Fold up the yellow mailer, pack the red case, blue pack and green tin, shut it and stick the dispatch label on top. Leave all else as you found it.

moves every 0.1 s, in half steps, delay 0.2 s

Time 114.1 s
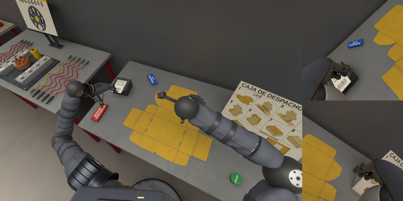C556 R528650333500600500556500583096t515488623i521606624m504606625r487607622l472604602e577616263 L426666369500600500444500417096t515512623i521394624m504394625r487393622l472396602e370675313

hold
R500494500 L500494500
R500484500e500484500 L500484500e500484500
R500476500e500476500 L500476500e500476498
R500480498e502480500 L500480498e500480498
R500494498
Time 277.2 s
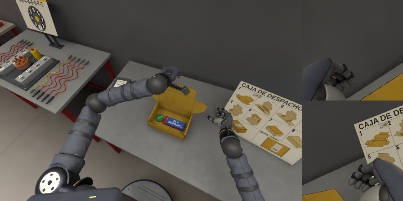C556 R563673341456553572585500552040t515519624i521574625m504575625r487575622l472577610e579678219 L517642373515594531458534416040t515481625i521426626m504426625r488425622l473423609e425637342

R498500500 L502500500
L500500500
hold
R500500500
L500512500t500494500i500506500m500505500r500505500l500504500
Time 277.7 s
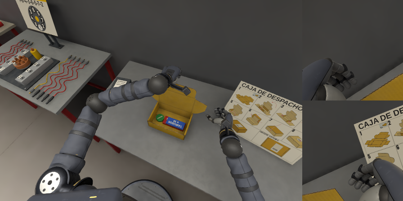C556 R563673341456553572585500552040t515519624i521574625m504575625r487575622l472577610e579678219 L518642373515594531458534416040t515481625i521426626m504426625r488425622l473423609e426637342

L500534500
L500552502i500506500m500505500r500505500
L498556502i500502500m500501500r500504500l500505500
L498542502t501492498i500505499m500502499r500507500l500508500
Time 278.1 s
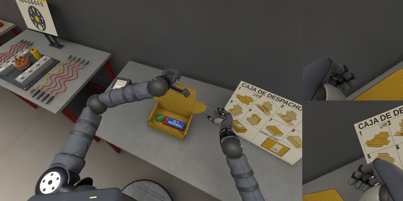C556 R563673340456553572585500552040t515519624i521574625m504575625r487575622l472577610e579678219 L518645372515594531458534416032t515477625i521430626m504429625r488428622l473426609e425639342

L500520500t500495500i500506500m500505500r500505500l500505500
Lr500505500l500505500
Lt500498500i500504500m500504500r500505500l500506500
Lt500496500i500506500m500505500r500505500
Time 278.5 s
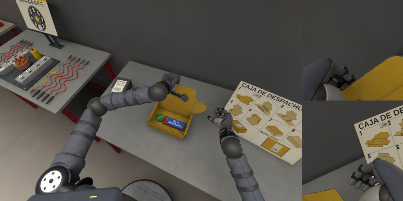C556 R563673341456553572585500552040t515519624i521574625m504575625r487575622l472577610e579678219 L518654373515594531458534416020t515470624i521437625m504434625r488436622l473433610e423644342

Li500506500m500505500r500505500l500506500
Lt500497500i500506500m500505500r500505500l500506500
Lt500496500i500506500m500505500r500505500l500506500
Lt500496500i500506500m500505500r500505500l500506499
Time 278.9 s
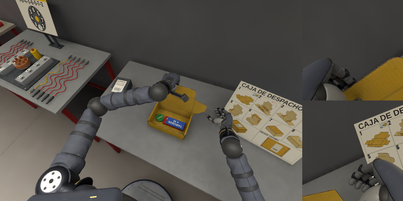C556 R563673341456553572585500552040t515519624i521574625m504575625r487575622l472577610e579678219 L518654373515594531458534416011t515467624i521442626m504439625r488441622l472439610e424644342

Lt500496500m500505500r500505500l500503499
Lt500501500m500505500l501501499
Lt500494498i499505498m500500499r500506500l501501500
Lt501486496i499509497m500501499
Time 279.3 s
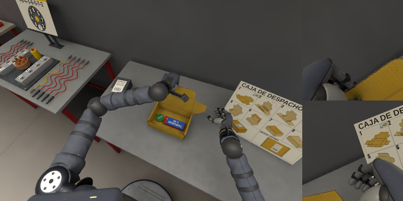C556 R563673341456553572585500552040t515519624i521574625m504575625r487575622l472577610e579678219 L518654373515594531458534416003t515465625i521448626m504446625r488448622l472445609e424644342

Lt502478492i499511496m500502498r500503498
L497502494511500495500t502476491i499511495m500504498r501505497e484502502
L491506485525500486500i498512495l500501499
L486510477536500481500r501504498
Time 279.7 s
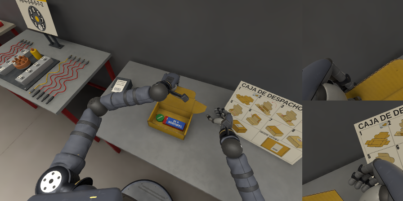C556 R563673341456553572585500552040t515519624i521574625m504575625r487575622l472577610e579678219 L518654373515594530458534416000t515464625i521450625m504448624r487450623l472446609e424644342

L485514472540498480500
L485520472542498478500l500501500
L484528474542500478500
L486536475540500480500e475546491
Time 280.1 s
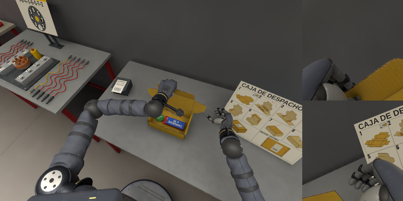C556 R563673340456553572585500552040t515519624i521574625m504575625r487575622l472577610e579678219 L516655368527579554464561429000t514463624i518450625m504449623r487449622l472445609e417649342

L486544477540498480500e479546490
L488548481540498480500e485550486
L491552485540500480500t503481492i501515494m501504498r501506497l499502500e490552483
L493554491540500480500l501501500e496550481
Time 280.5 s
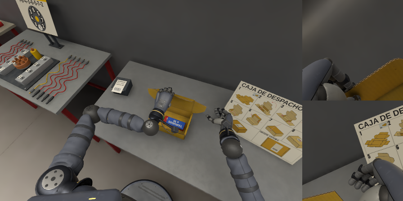C556 R563673340456553572585500552040t515519624i521574625m504575625r487575622l472577610e579678219 L513659362538554575476584452000t515461624i518449626m504448624r487448622l472446609e412658341

L496552498538500480500e502546482
L500550502538498480500r501504498l501501500e512540483
L501548506540498480500e520536482
L503548510540500480500e526534480
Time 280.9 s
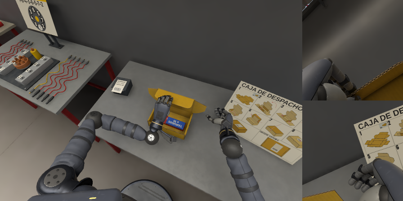C556 R563673340456553572585500552040t515519624i521574625m504575625r487575622l472577610e579678219 L512665360543527586488596476000t515462624i517449625m505449623r487450621l473447609e411668337

L503550514538500480500e534534479
L501530508t501490497i502509497m500502500r500502499
L496496498491500505500t499500500i500501500m500501500r500501500
L493470489470500515500t500502500i499500500m500500499r500499500l500498500
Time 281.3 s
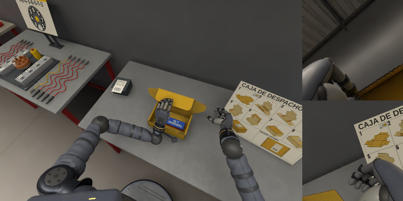C556 R563673340456553572585500552040t515519624i521574625m504575625r487575622l472577610e579678219 L512673361545490589505599509000t515462624i517448626m505447624r488449622l473448609e416675334

L491460487462498518500t500503500i499496501m500498499r500498500l500496500
L491460487462498518500t500503500i499494501m500496500r500496500l500495500
L491460487466500517500t500508500i499487500m500492501r499488499l499488500e483470514
L486462483466502515500i500490499m500492501r500492499l500492500e484468515
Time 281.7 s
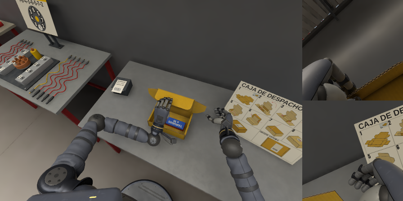C556 R563673341456553572585500552040t515519624i521574625m504575625r487575622l472577610e579678219 L511667359544512589495599489004t515465624i517446626m505446623r487447622l473445609e412673335

L476462478467502513500t500513500i501485498m500489500r501486500l500485500e481472512
L458468482465504507500t500508500i502489499m500491500r501489500l500488500
L434478499460508498500i502492500m500492501r500491500
L409492521457510490500m500495501e386478493
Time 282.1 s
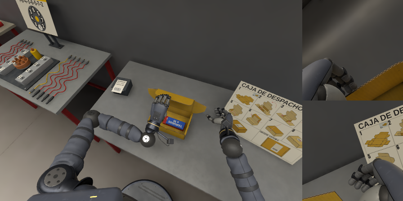C556 R563673341456553572585500552040t515519624i521574625m504575625r487575622l472577610e579678219 L508661356543536583485593468023t514474624i517435626m504436624r487436621l473434609e408667338

L391506544454512481500i502499500e348466477
L390514557450514475500t500502500i502499500m500497500r500498500l500498500e337458458
L401518563446512473500e353458445
L423522563445506470500i501499500e390462449
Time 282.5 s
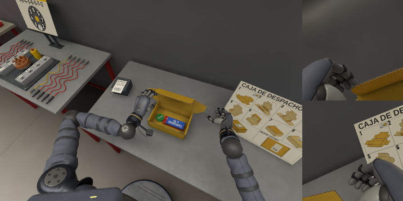C556 R563673341456553572585500552040t515519624i521574625m504575625r487575622l472577610e579678219 L487660360553558561488577438036t514479624i520427625m504428625r487427621l472425609e385661336

L447528565445500468500e429468463
L465532569445498468500
L473534570443496470500
L477536568441496470500
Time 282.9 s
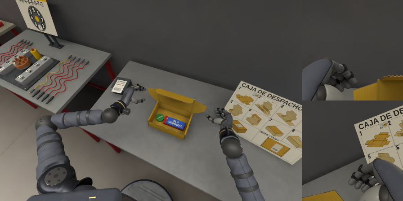C556 R563673340456553572585500552040t515519624i521574625m504575625r487575622l472577610e579678219 L473666373570563534499547412039t514480624i521426625m504426625r487425621l473423609e361653326

L479536568443494468500
L485526553456494476500
L493512525479498488500
L500502504494500497500
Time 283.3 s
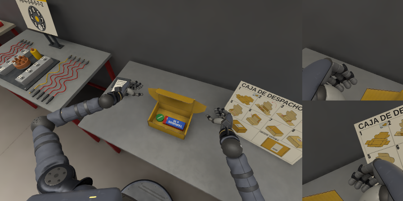C556 R563673341456553572585500552040t515519624i521574625m504575625r487575622l472577610e579678219 L469673387583555511509506401039t514480624i521426625m504426625r487425621l473423609e358651325

hold
hold
R482506524t500505500i500495500m500495500r500495500l500496500 L528508497t501498500i500501500r500505500l500505500
R463514549 L557514496500498500500t501494499i500504499m500502499
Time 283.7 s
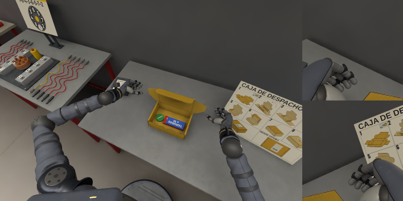C556 R563673341456553572585500552040t515519624i521574625m504575625r487575622l472577610e579678219 L469674388584553508509500400039t514480624i521426625m504426625r487425621l473423609e358651325

R456520560500498500500t500501500i501500500m500499500l501496500e474520562 L569518497t500497500i500504500m500503500r500502500l500502500e553526531
R460518554t500506499i500498500m500499500e477514554 L562518498t500497500i500503500m500504500r500501500l500501500e552520527
R475508532t500501500i500499500m500499500 L539508496i500501500m500500501
Rt500505499i500496499 L513502495t501491498i500504499m500502499
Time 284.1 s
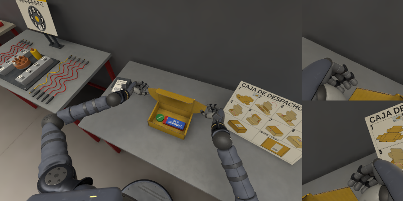C556 R556677350455553572585500553033t515523624i521571625m504571625r487570622l472572610e575681228 L480677388584553508510500401033t515476624i521429625m504428625r487429621l473427609e365655329

Rt501510498i500494499m500496499r500498499 Lt500498500i500501500m500501500
R498500498t500502500i500497500m500496500r500495500l500496500 Lt500494499i500504500m500503500r500505500l500505500
Rt500501501i500498501m500496500r500495500 Lt499500501m500504500
Rt499499502i500498501m500496501r500501500l500496500 Lt500499501i500504500m500504500r500502500l500505500
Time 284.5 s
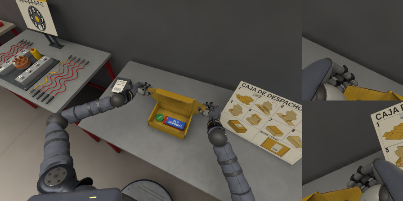C556 R554677353455553572585500553020t516531623i521565624m504568625r487570621l473572610e573682233 L483677387584553509510500401026t515472623i521432625m504430625r487430621l473428609e370657331

Rt500502500i500496500m500496500l500495500 Lt500499501i500503500m500504500r500498500l500505500
Rt500504500i500495500m500495500l500495500 Lt500497500i500504500m500504500l500505500
Rt500505500i500495500m500495500l500494500 Lt500496500i500504500m500504500l500505500
Ri500495500m500495500l500494500 Lt500496500i500504500m500504500l500505500
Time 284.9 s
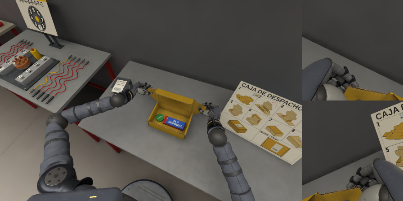C556 R553677353455553572585500553017t515531624i521562625m504563625r487569622l473565610e573682232 L483677387584553509510500401019t515470624i521436625m504435625r487432622l473435609e369657331

Rt500504500i500494500m500500499l500494500 Lt500496500i500504500m500504500l500505500
Rt500505500i500494500m500502500l500494500 Lt500496500i500504500m500505500l500505500
Ri500494500m500502500l500494499 Lt500496500i500504500m500505500l500505500
Rt500505500i500495500 Lt500496500i500504500m500499500l500505500
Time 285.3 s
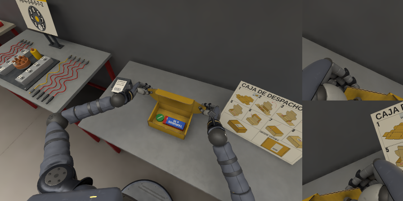C556 R553677353455553572585500553007t515536624i521556626m504560625r487570622l472558610e573682232 L483677387584553509510500401010t515465624i521442625m504439625r487431622l473442609e369657331

Rt500503499i500497499m500499500l500499500 Lt500496500i500504500
Rt501510496i499494497m500497499r500499500 Lt500501500i500504500
Rt502517493i499491495m500495498r500498500 Lt500498499i500501499m500502499l500499500
Rt502517493i499491496 Lt501491497i499504498m500504499r500501500
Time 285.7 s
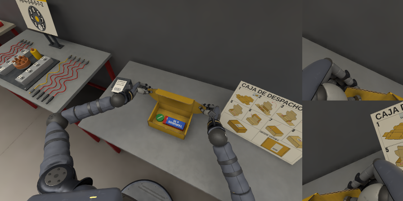C556 R553677353455553572585500553004t515537625i521553626m504561625r487570622l472554609e573682232 L483677387584553508510500401004t515462625i521446626m504439626r487431622l473447609e369657331

Ri499490496m500496498r500498500l500499500 Lt501484494i499506497m500505498r500502500
R502500498500502500500r500498500 L500500498500498500500t502484494i499508497m500505498
R495500489502512500500 L497502488500488498500r500502500
R486502479506522503500r500498500 L494502475502476496500m500505498r500502500
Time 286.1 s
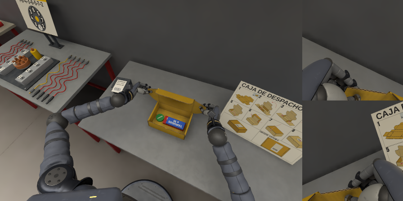C556 R553677353455553572585500553001t515540624i520553625m504559625r487567621l472553609e573682233 L483677387584553509510500401001t515459624i521446625m504441625r487432622l473446609e370657331

R478502474508528503500 L493502467503472494500t502487495
R474502477508528503500 L499502466501472492500i500508497r500503499
R470502483508528503500t503514495r500497499 L505502466501472492500
R463502486508528503500 L510502463503472492500
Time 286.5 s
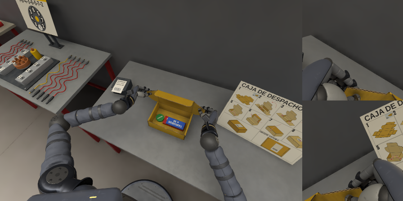C556 R551677350465550579591500541000t514541623i520553625m504559625r487567622l472553609e569688232 L482678383584551521524501403001t515459623i520447625m504441625r487433622l473446609e370661330

R461502490508526503500e453532526 L516502463503474490500e544534506
R458502496510526503500t503511496i500487495e451528529 L521502466505474488500i499510496m500506498e552534507
R458504500512524503500e449528529 L525502468505476490500
R460504502512520503500 L525504470505480490500
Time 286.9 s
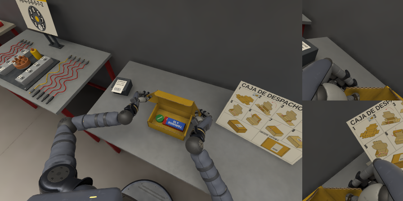C556 R546678346484544588598499518000t515543623i520555626m504558624r487564621l472553609e560696235 L483678377579544541546500411000t515457623i521445625m504442625r487436621l473446609e376668330

R464504502508516501500i499487495m500500501 L525506472505484492500t502490496i499512495m500502499
R466506503508512501500 L523506474505486494500e547540491
R468508501506508501500m500499500 L520508476505490494500t501489496i499511496m501500500e540540486
R468510499504506500500 L516512475502494496500e530538483
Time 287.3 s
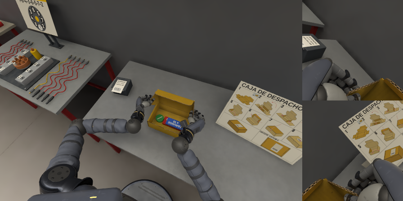C556 R539678346498537593600500502000t517541624i522556626m504557624r487564621l472553609e550701240 L487678372575537555559500419000t516458623i521444626m504444623r487436621l473446609e387675331

R471516491502502498500 L509516473500498498500e516538477
R471522485 L501522470e505540472
R474528481500496500500t499511495 L497528470e495534473
R476532482 L497534472e491532471
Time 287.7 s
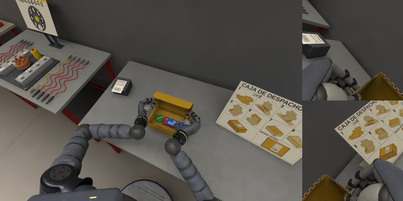C556 R536679344504534594600500496000t517542624i522558627m504556624r487564621l472553609e545703241 L488680368572534560564500423001t517459623i521443626m505444624r487436621l473446609e393683327

R478538482 L497538474e489534467
R479540484 L496540476
R483540488t500511496 L498538480t500489496m499502499
R487540493 L499538486
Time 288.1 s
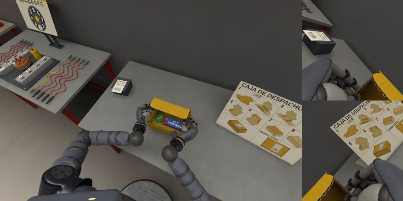C556 R532684338504533594600499496001t516541623i523558627m504556624r487564621l472553609e544706235 L485685361572534560564500423001t516459624i522442626m505444624r487436621l473446609e391691321

R489538493 L499536488
R491534493 L499532488e492516481
R492522497 L503520492e496514483
L506512497e501506492
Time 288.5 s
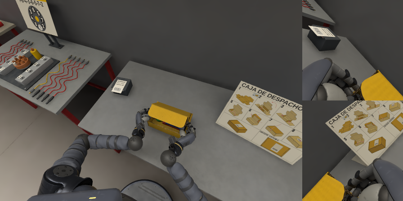C556 R530691335504533594600500496001t515540624i523558627m504556624r487564621l472553609e543709230 L483691358572534560564500423001t515459624i522442626m504445623r487436621l473446609e388694317

Le502500500
hold
Rt503512496i497484494 L506504499
Lt501492497i499509497
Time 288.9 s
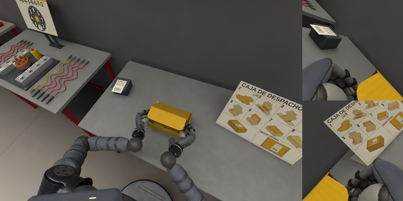C556 R530693334504533594600500496001t515540624i523557627m504556624r487564621l472553609e543709228 L483694357572534560564500423001t515459624i522442626m504445623r487436621l473446609e388696315

R496504504 L504500502t500498499i500503499
R496504502 L500498504t500501500i500499500m500499500r500499500l500499500
R498504500498498500500i500483493 L497496506500504500500t500502500i500498500m500497500r500497500l500497500
R498504498 L492494499500506500500t500503500i500496500m500496500r500496500l500496500
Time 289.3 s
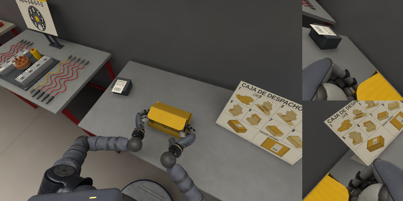C556 R530693334503533594600500497001t515540624i520557627m504556624r487564621l472553609e543709228 L483693357572534560564500423002t515461624i522442626m504445623r487436621l473446609e387695315

L474494475500506502500t500505500i500495499m500495500r500495500l500494500
R496502500498498502500 L456494453498506504500t500508500i500494499m500492501r500495501l500492500e451486489
L442490458497512506500t500507500i499496499m500494501r500498501l500493500
L438484478495520510500t500507501m500496502r500498501l500493500
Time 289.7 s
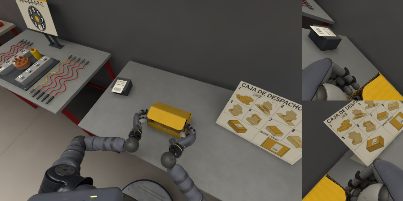C556 R530693333503533594600500496001t516540624i522556626m504555624r487564621l472553609e543709227 L479692354574535557561500421011t515464624i522437626m504440623r487431621l473440609e383694314

L440476500496530518500t500512500i500491500m500490501r500491500l500487500
L449468511497538526500t501519500i500483500m500484500r500487500l499480500
L464458517501544532500t501524500i500477500m500479500r500479500l499478499
L478450516504546539500i500484500m500483500r500485500l500485498
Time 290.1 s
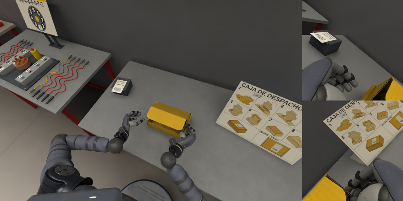C556 R530693333503534594600500497001t516540624i522556626m504555624r487564621l472553609e543709227 L468689350578542546549502413026t514473624i521432625m504432625r487427622l473430610e364682314

L486446517506548541500r500493499
L492448515506548541500t500503500r500500499
L504450517506546543500l500498499
L523458514504542545500r500501500
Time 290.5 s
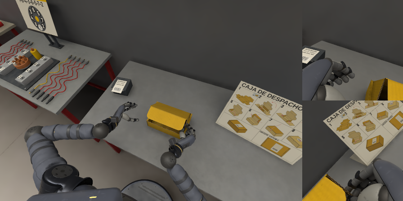C556 R530693333503534594600500497001t516540624i522556626m504555624r487564621l472553609e543709227 L462679352573566518510515402072t515497624i521410625m504410625r487408621l473410609e349658315

L553472511502536544500e574506568
L584486506499530546500e622516592
L612496503497524550500e667512603
L627502500497518552500e690494593
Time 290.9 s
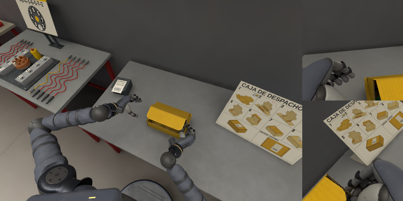C556 R530693333503534594600500497001t516540624i522556626m504555624r487564621l472553609e543709227 L468672355551586501477515404073t515497625i521409625m504409625r487409621l474411609e355652323

Re506500505 L631506499499516550500e694476567
L625508496499516546500e683468538
L602514488498514538500e649470515
L570522481499510530500
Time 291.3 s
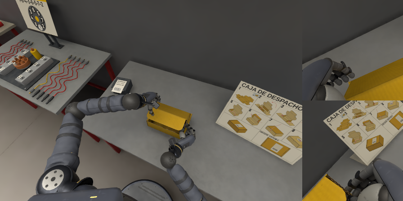C556 R530693333503534594600500497001t516540624i522555626m504555624r487564621l472553609e543709228 L493673355516599494460500408073t515497625i521409625m504409625r487409621l474411609e393651341

L531532471500506516500
L505536468499502506500
L494524479500500502500
hold
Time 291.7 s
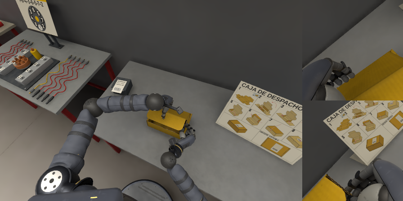C556 R530693333503534594600500497001t516540624i522555626m504555624r487564621l472553609e543709228 L505678350496600492455491411073t515497625i521409625m504409625r487409621l474411609e417647343

hold
hold
L500502500
hold
L500502500
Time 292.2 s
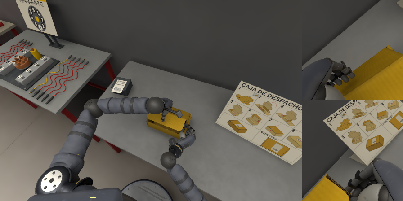C556 R530693333503534594600500497001t516540624i522555626m504555624r487564621l472553609e543709228 L505680348496600492455491411073t515497625i521409625m504409625r487409621l474411609e417648343

hold
Rt501512496i498483493 L500502502
hold
L500502500
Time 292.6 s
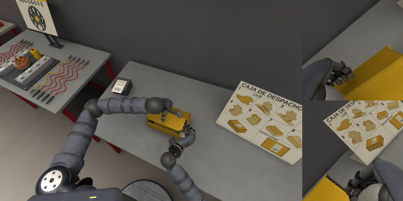C556 R530693333503534594600500497001t516540624i522555626m504555624r487564621l472553609e543709228 L505680348496600492455491411073t515497625i521409625m504409625r487409621l474411609e417648343

Rt501509497i498489496
R498498502t500503499i499497499
R496498504t500499500i500501500m500501500r500501500l500501500 Lt500500499
R493496505t501498500i501502500m500503500r500503500l500503500
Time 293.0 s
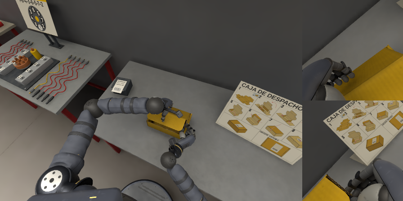C556 R530693333503534594600500497001t516539624i521555626m504555624r487564621l472553609e543709228 L505680348496600492455491411073t515497625i521409625m504409625r487409621l474411609e417649343

R490494497t501496500i501503499m500504500r500504500l500504500
R485494466498498500500t500495500i500504499m500505500r500505500l500506500
R486494436496494500500t499493500i500509499m500507501r500506500l500508500e514502457 Lt500499501
R503490428494488499500t499494500i499506499m500504501r500503501e538490443 Lt500499501
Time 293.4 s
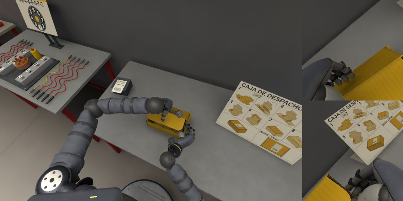C556 R529693333503534594600500497007t516537624i522559627m504558624r487566621l472555609e543709228 L505680348496600492455491411073t514498624i521409625m504409625r487409621l474411609e417649343

R526484438488484499500t500499500i499500500m500500501r500496501l500505500e556478445 L500500500t500493501i500505500m500505500r500506500l499503500
R547476456476486498500t500501500i499496500m500498501r500492500e563466468 L499502506t500495500l499503500
R557468475466488497500r500492500e564458502 L499504510t500491500i500509500m500509500r500509500l499502500
R559462496460492494500i500498500e554456540 L497506510502500498500t500497500i500501500m500501500r500505500l499500499
